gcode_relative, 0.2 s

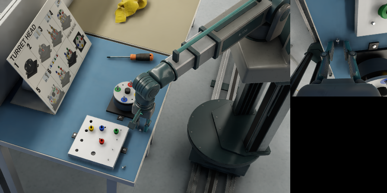R 549 333 816, 0 0 -100, 87 -50 0, 24. Camera 724 1187 2065, -13 -62 -78, -99 12 7

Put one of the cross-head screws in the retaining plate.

G4 P0
